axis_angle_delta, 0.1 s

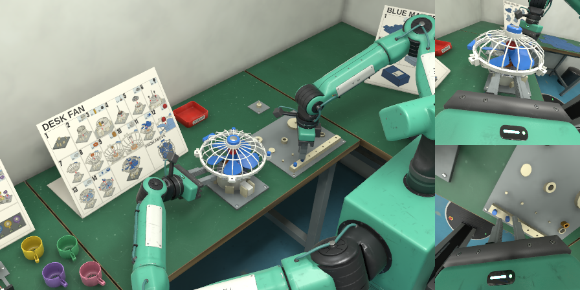R 489 -170 57, 0 0 -100, 67 -74 0, 22. L 587 147 101, -2 -97 -26, -100 3 0, 31. Base. Camera -219 899 1168, 54 -53 -65, -69 -72 1

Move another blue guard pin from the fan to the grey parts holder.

right position: 2.3 1.9 3.4; rotation: 0.00 0.01 -1.00 12.1
left position: 0.0 0.0 0.0; rotation: 0.78 -0.61 0.11 0.2; gripper: 0.1
base: 0.0 0.0 0.0
